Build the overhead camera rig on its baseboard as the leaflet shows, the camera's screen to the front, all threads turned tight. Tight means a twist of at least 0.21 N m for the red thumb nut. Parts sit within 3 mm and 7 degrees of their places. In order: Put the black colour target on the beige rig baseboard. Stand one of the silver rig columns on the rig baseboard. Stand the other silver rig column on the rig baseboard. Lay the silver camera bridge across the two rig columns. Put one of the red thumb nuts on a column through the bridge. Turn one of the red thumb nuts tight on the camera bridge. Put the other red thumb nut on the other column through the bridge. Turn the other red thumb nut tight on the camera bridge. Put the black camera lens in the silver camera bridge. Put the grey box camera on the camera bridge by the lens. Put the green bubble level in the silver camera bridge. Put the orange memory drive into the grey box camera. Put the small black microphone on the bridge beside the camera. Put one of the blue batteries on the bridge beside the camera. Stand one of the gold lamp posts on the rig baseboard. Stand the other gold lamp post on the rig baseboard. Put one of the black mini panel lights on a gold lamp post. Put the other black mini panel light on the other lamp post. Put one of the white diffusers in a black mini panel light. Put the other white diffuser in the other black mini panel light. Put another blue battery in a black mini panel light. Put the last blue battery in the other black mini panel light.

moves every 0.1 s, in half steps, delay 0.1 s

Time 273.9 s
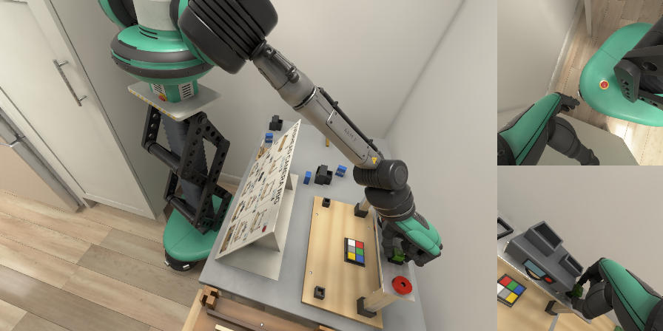C546 R579619303498598479595496470010t514530624i515565625m506545563r490543556l478542551e492521334 L398744496453575455436435458096t515512623i521394624m504394625r487393622l472396602e399611488

R500478500i500502500m500499502r500499501l500499501e510472509
R504460499500502500500t501498500i500502500m500499506r500499502l500500503e520448518
R519444499497510503500m500498507r500498506l500499504e532446522
R537438500492518507500t501498501m500499507r500499504l501498506e541458522
R557436503487526510500i500501500m500498504r500497504e554472522 Le500500500
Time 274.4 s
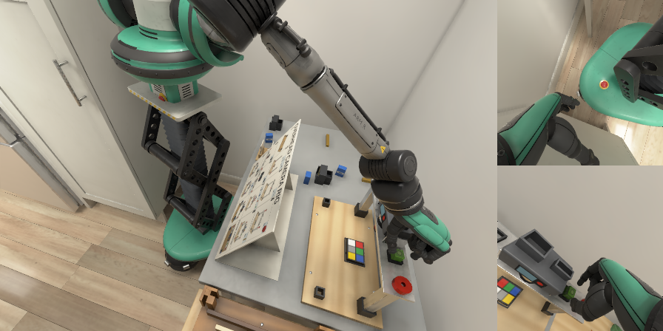C546 R581612302496598478595496468015t515526624i515568625m507543568r490542558l478542554e495513336 L398744496453575455436435458096t515512623i521394624m504394625r487393622l472396602e399611488

R569438511483528511500m500500502r500498504l500499502
R570442537483522511500m500500502l500500502
R563452566485510510500
R541468593487494505500r500501501
R521486608492480501500m500501502r500501501
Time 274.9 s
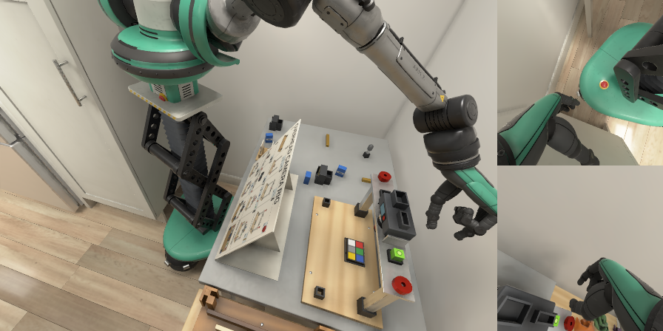C546 R596597309483593468587499451017t515524625i515569625m507542572r490539564l478540559e509508342 L398744496452575455436435458096t515512623i521394624m504394625r487393622l472396602e399611488

R504498614496470500500r500501501l501499501
R498504615498464501500
R496508614500464500500r500500501
R496510614499464498500
R496510615499464498500
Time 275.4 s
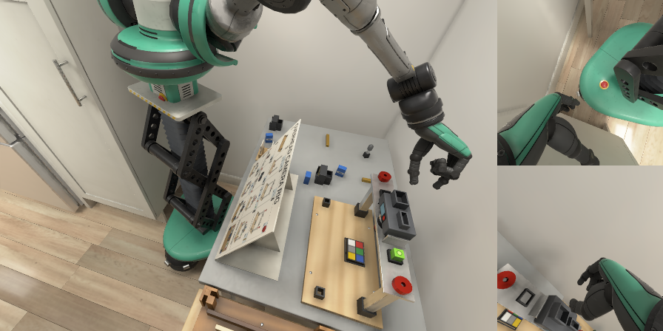C546 R598596340493591460597498477017t515524625i515569625m507543574r490540566l479539560e509505344 L398744496453575455436435458096t515512623i521394624m504394625r487393622l472396602e399611488

R494510616500464500500
R494508614502464499500
R494508614501464497500
R496510614499464498500
R496510614499464498500
